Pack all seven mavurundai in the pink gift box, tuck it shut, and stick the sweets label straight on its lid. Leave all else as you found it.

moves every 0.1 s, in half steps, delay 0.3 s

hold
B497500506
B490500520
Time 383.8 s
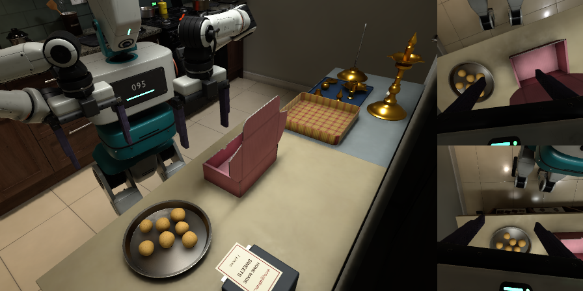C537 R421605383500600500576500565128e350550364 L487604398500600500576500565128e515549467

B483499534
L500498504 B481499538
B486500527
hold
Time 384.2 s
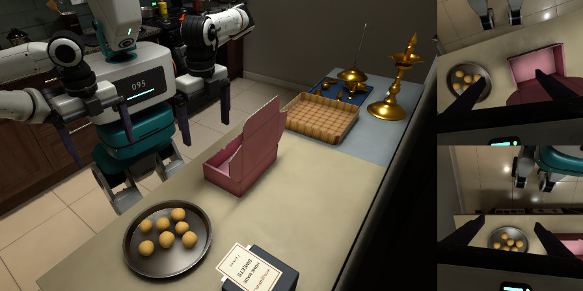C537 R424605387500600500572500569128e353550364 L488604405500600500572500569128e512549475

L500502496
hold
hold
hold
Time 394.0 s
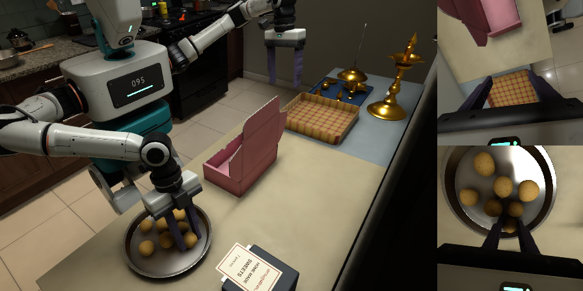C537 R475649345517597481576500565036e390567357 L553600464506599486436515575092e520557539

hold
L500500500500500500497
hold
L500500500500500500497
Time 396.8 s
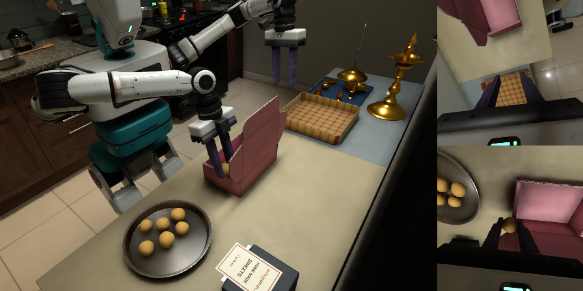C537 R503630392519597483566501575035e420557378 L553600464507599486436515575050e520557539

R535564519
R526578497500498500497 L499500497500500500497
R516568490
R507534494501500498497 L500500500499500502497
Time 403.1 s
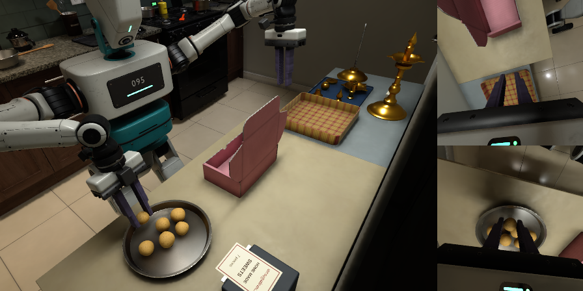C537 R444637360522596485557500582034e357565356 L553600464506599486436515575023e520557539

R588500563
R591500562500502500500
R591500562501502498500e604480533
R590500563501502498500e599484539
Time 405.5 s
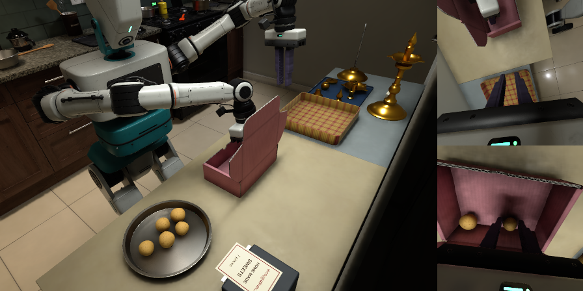C537 R525649413520597484563500578042e441574399 L553600464506599486435515575023e520557539

R479416512500500500504
R463412498497498501500
R449436477499494502500
R437466451502490501500
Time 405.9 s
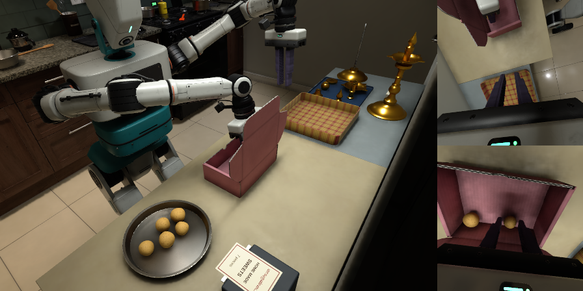C537 R523640414521597484563499578042e439569398 L553600464506599486435515575023e520557539

R427490433502488501500
R425502428499488502500
R425504428499488502500
R424502425501488503500
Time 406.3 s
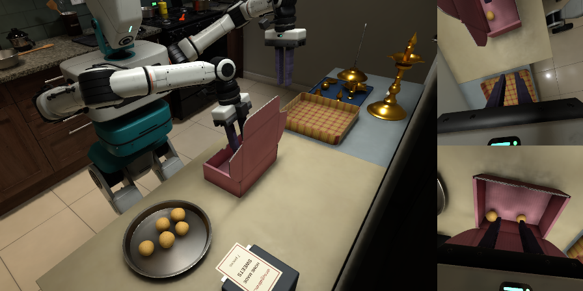C537 R510631405522596485558499582046e427560384 L553600464506599486436515575023e520557539

R424502425501488503500
R423502427501488503500
R423502427499488502500e412504453
R425502428499488502500e413508460
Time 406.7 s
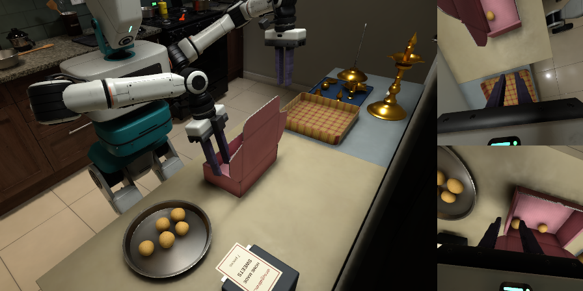C537 R493631389523596487550500587046e409560368 L553600464506599486435515575023e520557539

R425502428499488502500e410514465
R425502428499488502500e410516472
R425502428501488503500
R425500428501488503500
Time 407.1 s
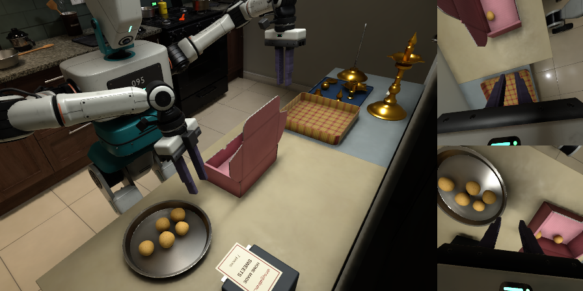C537 R476631373524596489541500591046e388563358 L553600464506599486435515575023e520557539

R425500428499488502500
R424500430500488500500
R426506431500490500500e422522502
R443524436499492502500
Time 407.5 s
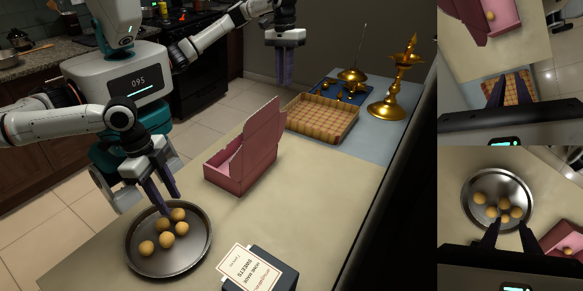C537 R460631357525597492532500595046e368568354 L553600464506599486435515575023e520557539

R462540449499492502500
R480532471
R493510490
hold
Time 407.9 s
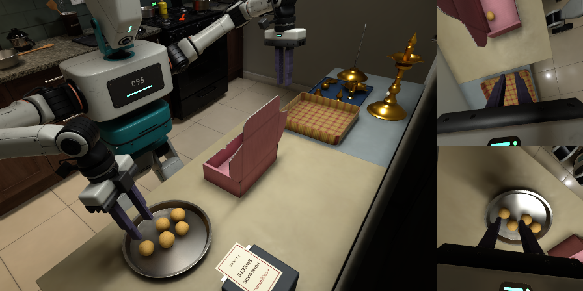C537 R447636344525597494525499597046e355574354 L553600464506599486435515575023e520557539

hold
R508528497
R514556493
R514556493
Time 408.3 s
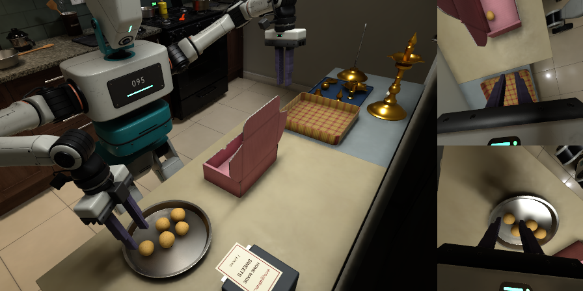C537 R446637342525597494525500597046e354575354 L553600464506599486435515575023e520557539

R511538496500500500497
R504520500
R502508501
hold
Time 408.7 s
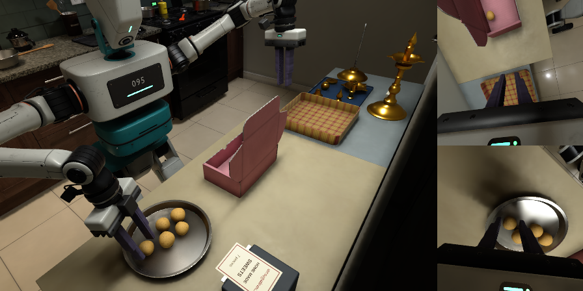C537 R449648341525597494525500597046e357578353 L553600464506599486435515575023e520557539

R500500500498500499497
hold
R500498500500500500497
hold
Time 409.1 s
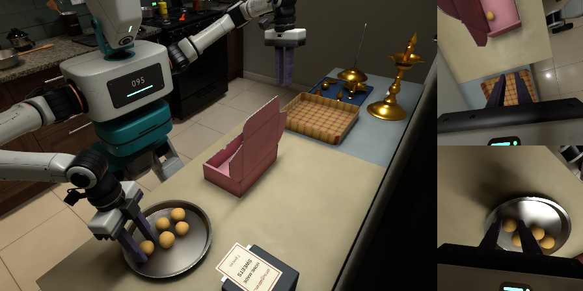C537 R449649341525597493525500597040e357578353 L553600464506599486435515575023e520557539

R502500501500500500497
hold
R500500500500500500497
hold
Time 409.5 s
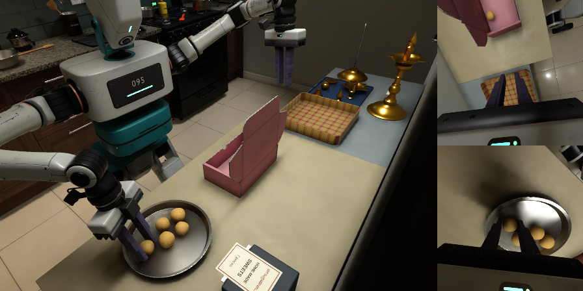C537 R449649341525597493525500597036e357578353 L553600464506599486435515575023e520557539

hold
Re498508499
Re497526497
Re497530497
Re499528497
Re499532497
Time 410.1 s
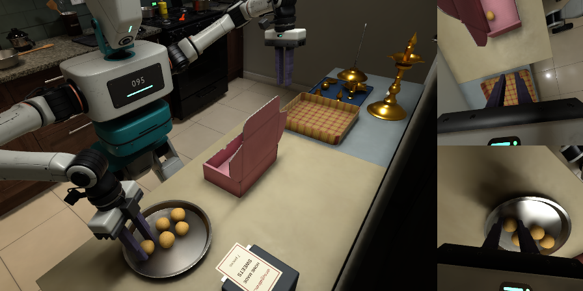C537 R449649341525597493525500597036e357581353 L553600464506599486435515575023e520557539

Re499534497
R495478502
R485436504
R492414518500502500500
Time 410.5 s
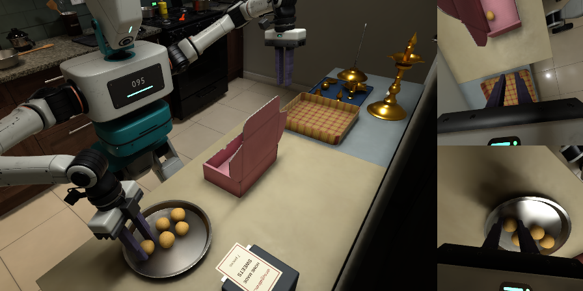C537 R449649341525597493525500597036e357588352 L553600464506599486436515575023e520557539

R510420540500504500500
R534444560502508501500
R553474571502510501500
R564494576500510500500
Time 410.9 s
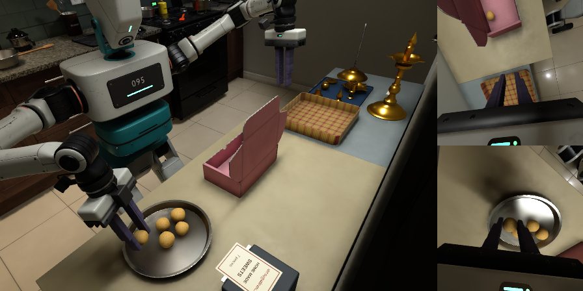C537 R447635344525597493526500597036e358583352 L553600464506599486435515575023e520557539

R568500578500510500500
R568500578500512500500
R568500578500512500500
R566500577501510498500
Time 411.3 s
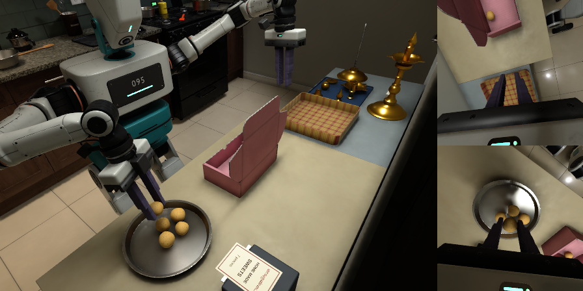C537 R460630360524597491533500594036e373580351 L553600464506599486435515575023e520557539

R567500575501510498500
R567500575501510498500e587482531
R568500578501512498500e587478540
R568500578501512498500
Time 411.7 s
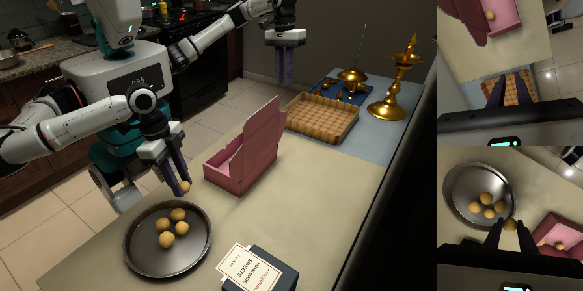C537 R475630377523597489541500591036e394577355 L553600464506599486435515575023e520557539

R566500577500510500500
R566500577500510500500
R566500577501510498500
R566500577501510498500
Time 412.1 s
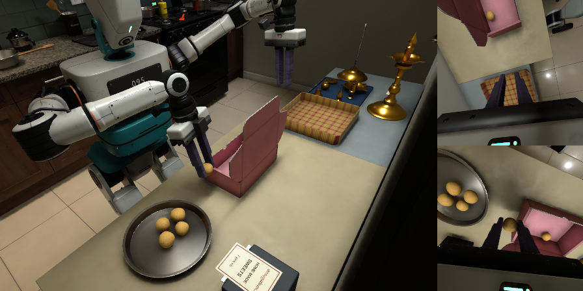C537 R490630394522597487550500587036e413573366 L553600464506599486435515575023e520557539

R567500575499512497500
R569500576499512497500
R569502576501510498500
R561520559501508498500
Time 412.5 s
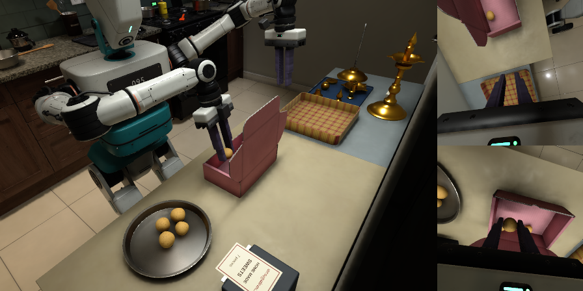C537 R505630411520597485557501582036e430572382 L553600464506599486435515575023e520557539

R546548530
R531570503500502496500
R522578490
R514564489
